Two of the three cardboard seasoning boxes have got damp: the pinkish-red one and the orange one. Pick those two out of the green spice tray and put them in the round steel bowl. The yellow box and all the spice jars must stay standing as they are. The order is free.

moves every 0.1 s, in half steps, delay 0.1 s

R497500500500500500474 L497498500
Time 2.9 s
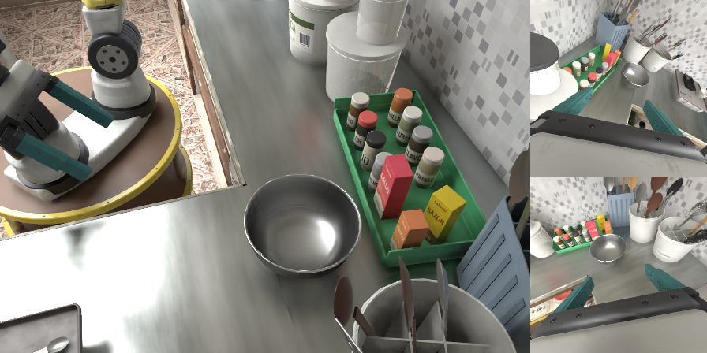C551 R435625368573568491497490401110e326578440 L511621489524561424413479456110e413570510

R506502501
R517508502
R538518500502498499500
R563528499
R581538499502496499500
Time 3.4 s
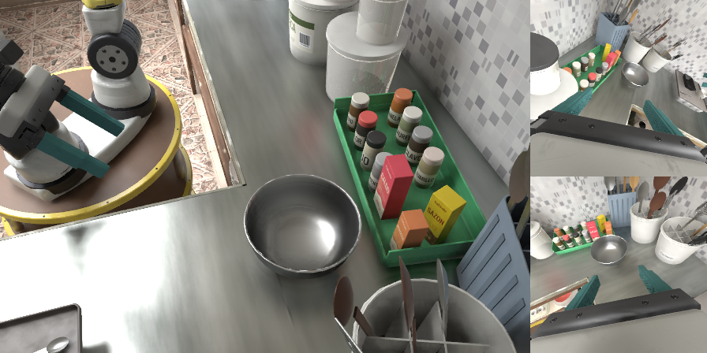C551 R441628368573568492498491400084e329576437 L511621489524561424413479456110e413570510

R590542500502496499500
R594542500502496499500
R594542500502498499500
R594542500503498498500
R594542500502496496500
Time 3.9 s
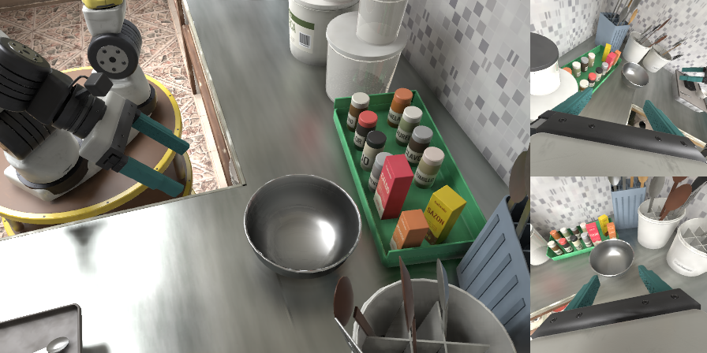C551 R467640368573568496501493400084e346571421 L511621489524561424413479456110e413570510

R596542498500496497500
R596542498502498499500
R595540501503498498500
R595540501502496496500
R597538500502496496500
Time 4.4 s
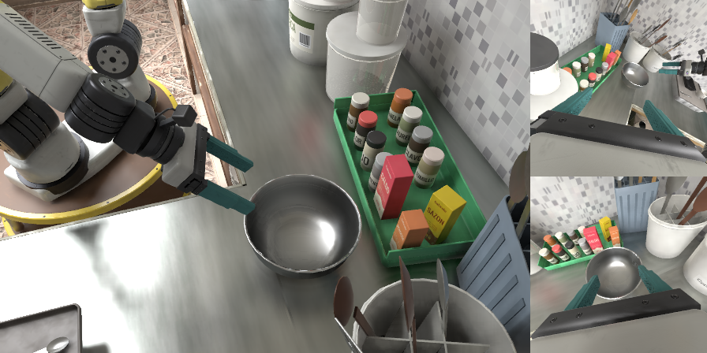C551 R494652368574567500504495400084e369571406 L511621489524561424413479456110e412570510

R600536500
R600534500502496499500
R598534501503496498500
R598534501502496496500
R601530502
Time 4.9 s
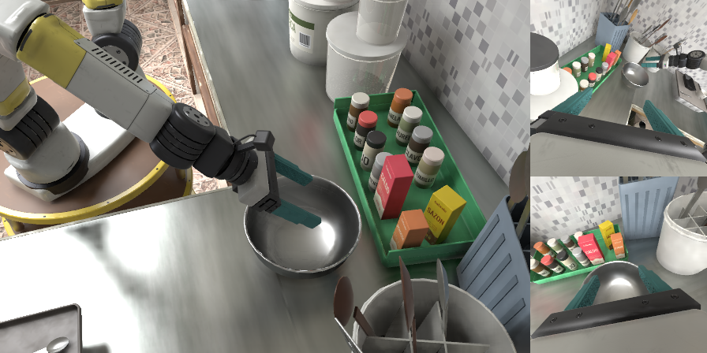C551 R521663368574567505508498400084e394578395 L511621489524561424413479456110e412570510

R600528500502498499500
R601528502503496498500
R598528501
R590524500502498496500
R571516503
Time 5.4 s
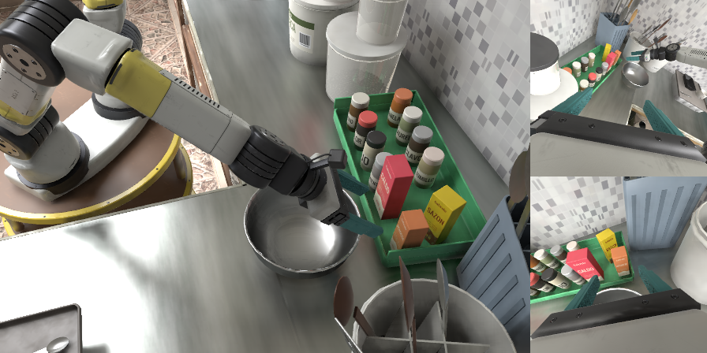C551 R549672369575566508511500401084e419592391 L511621489524561424413479456110e412570510

R544510498500498497500
R523502500
hold
hold
hold
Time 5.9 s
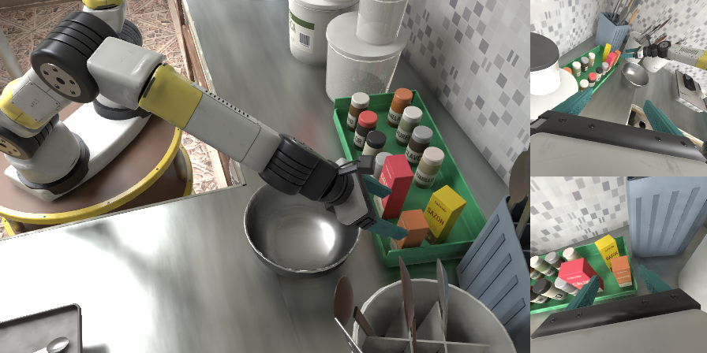C551 R558675369575565510513500401084e429600391 L511621489524561424413479456110e412570510

hold
hold
hold
R496496498
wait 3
R506506501
R516516500
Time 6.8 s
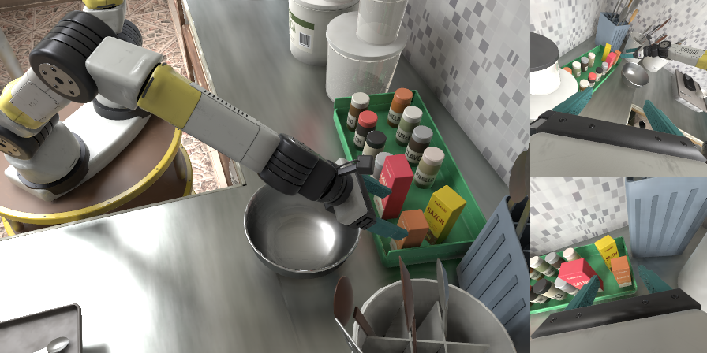C551 R558674369576565510513500401084e428600391 L511621489524561424413479456110e412570510

R530528502
R541536503
R547540504500502500500
R542538502
R532530502
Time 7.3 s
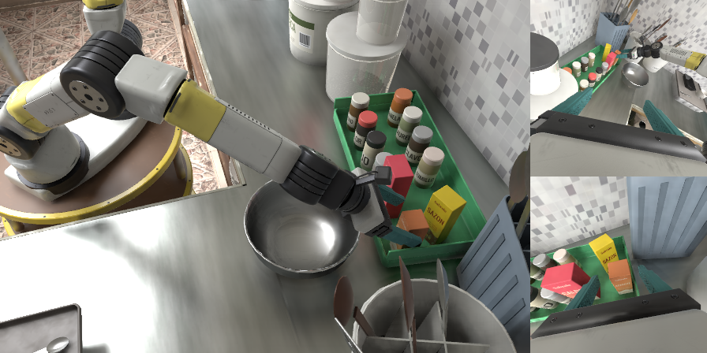C551 R568683369575565509512500401084e437610391 L511621489524561424413479456110e412570510

R521520501
R508508501
hold
hold
R497498500500500500460
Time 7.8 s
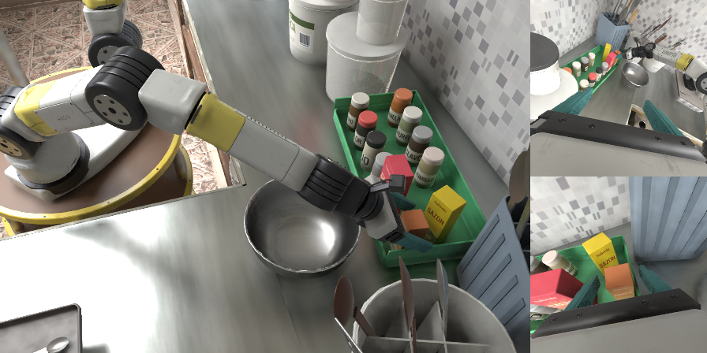C551 R573688370575565509512500401084e442616392 L511621489524561424413479456110e412570510

R497498500500500500460
R497498500500500500460
hold
hold
R497498500500500500464
hold
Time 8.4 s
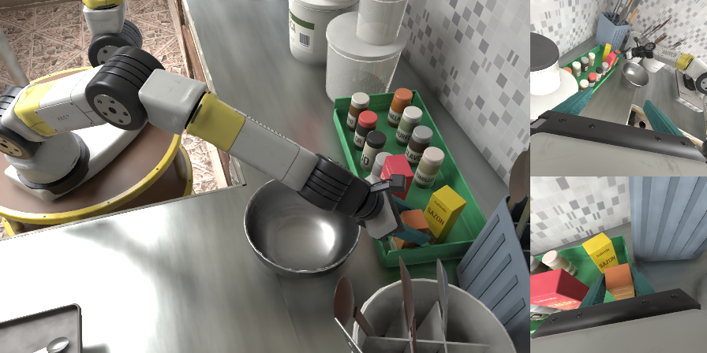C551 R573688370575565509512500401044e443616392 L511621489524561424413479456110e412570510

hold
hold
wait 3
R497488500
R497472500
R497446500
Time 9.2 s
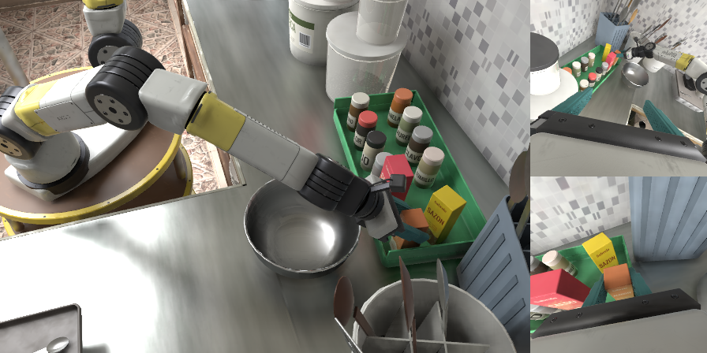C551 R573687370575565509512500401044e443616392 L511621489524561424413479456110e412570510

R496426501
R493410501
R487404500
R467410503
R442428508500502500500
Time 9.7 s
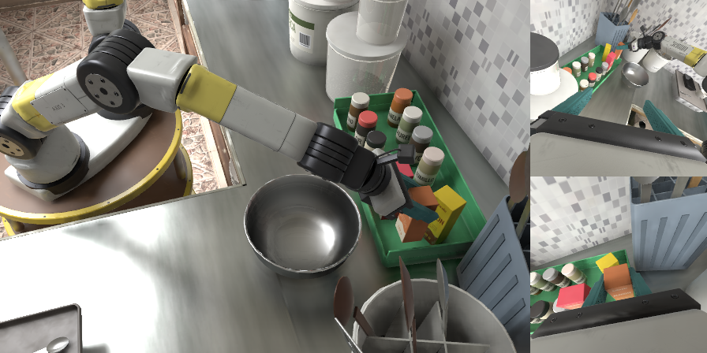C551 R572667370575565509512500401044e440610396 L511621489524561424413479456110e412570510

R420452512
R406476513
R402492511500500500500
R400498513
R400502515
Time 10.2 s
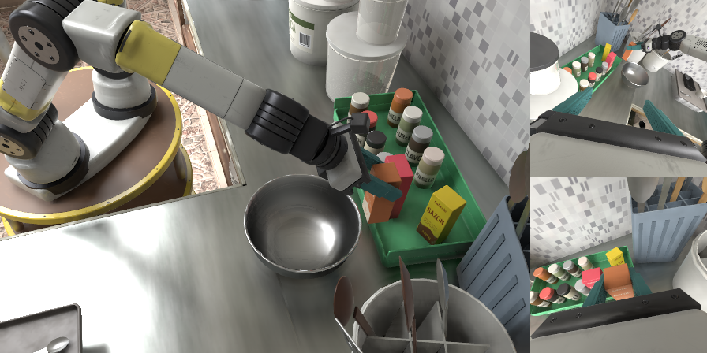C551 R551656373576565508511500401044e420590398 L511621489524561424413479456110e412570510

R402504514
R412514511501502502500
R428524509
R454526506
R478522502
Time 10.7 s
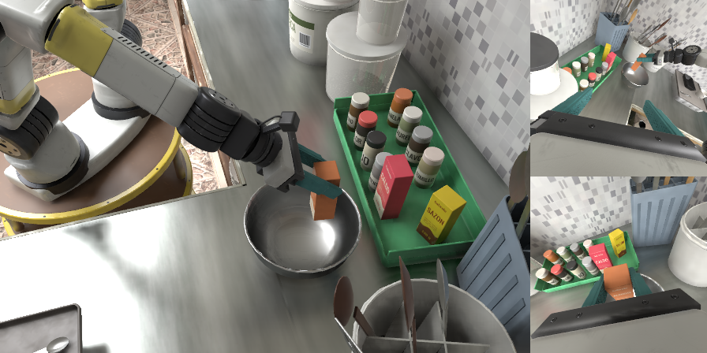C551 R528660376576565507509500400044e400579398 L511621489524561424413479456110e412570510

R493514501
hold
hold
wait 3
R498498501
hold
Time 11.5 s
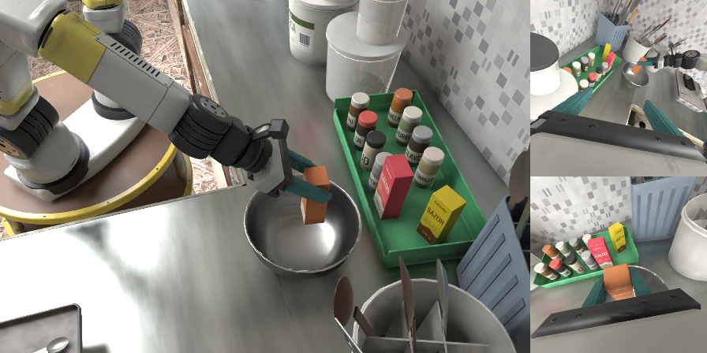C551 R525663377575565507510500400044e399579397 L511621489524561424413479456110e412570510

hold
hold
R497506500
R497516500
R497532500
R497546500
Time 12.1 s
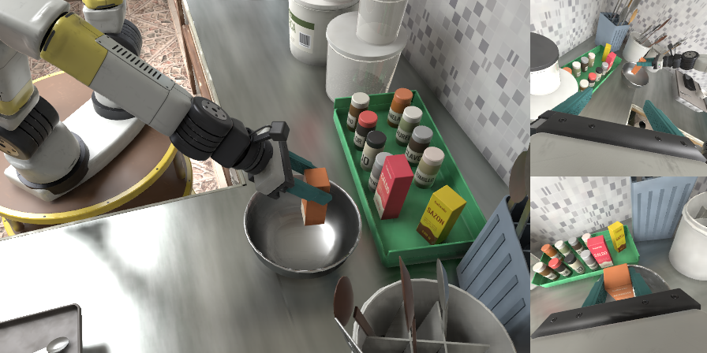C551 R525665377575565507510500400044e399580396 L511621489524561424413479456110e412570510

R497558500499500498500
R497562500
R497556500
R497546500
R496536501
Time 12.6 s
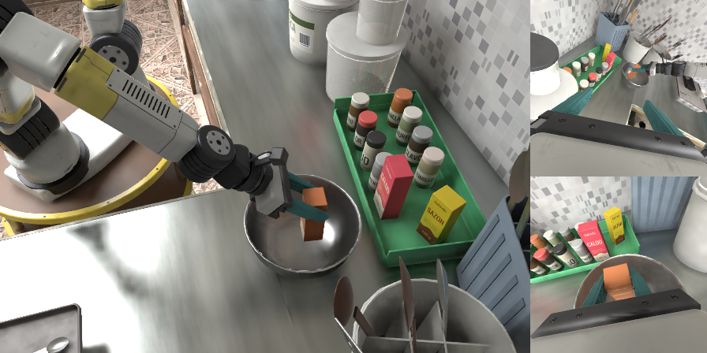C551 R526680377576565507510499400044e403585385 L511621489524561424413479456110e412570510

R496526501
R497518500
R497514500
hold
hold
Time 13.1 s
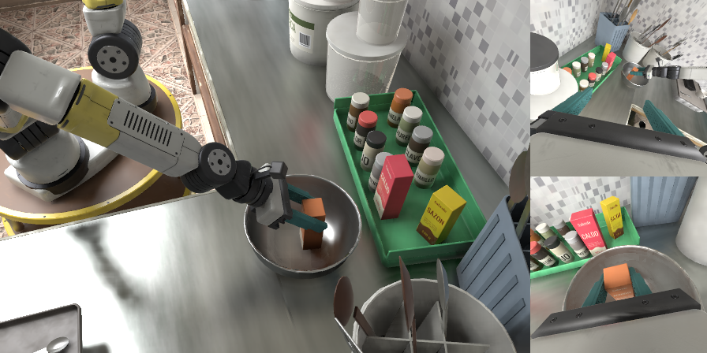C551 R525688377576565507510499400044e402592374 L511621489524561424413479456110e412570510

R497500502
hold
hold
R497500500500500500518
hold
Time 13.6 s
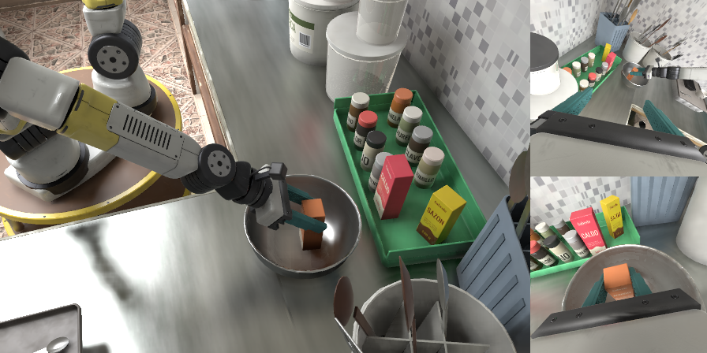C551 R525688377576565507510499400044e402593373 L511621489524561424413479456110e412570510

hold
hold
hold
hold
hold
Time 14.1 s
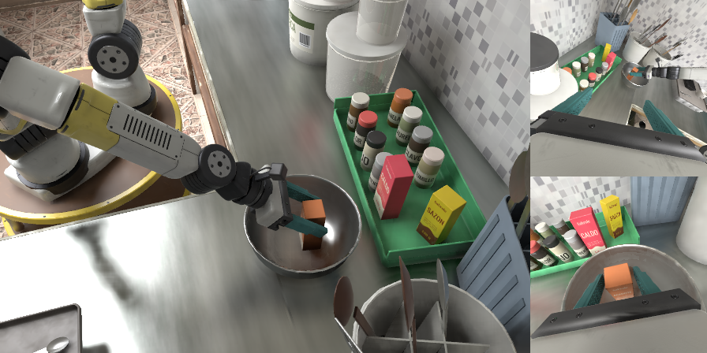C551 R525688376576565507510499400062e402592373 L511621489524561424413479456110e412570510

hold
R491486502
R484472500
R474454500
R471438502500500500538
R490428510
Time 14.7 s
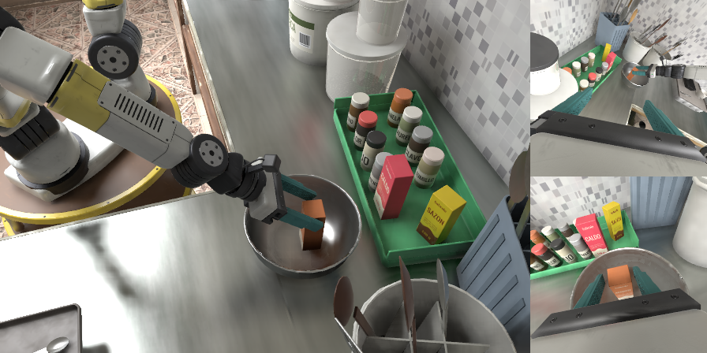C551 R522681376576565507510499400062e400586381 L511621489524561424413479456110e412570510

R516428520
R547442534500498503500 L498500501
R573456544
R590470549
R590480549501500502500 L497498500
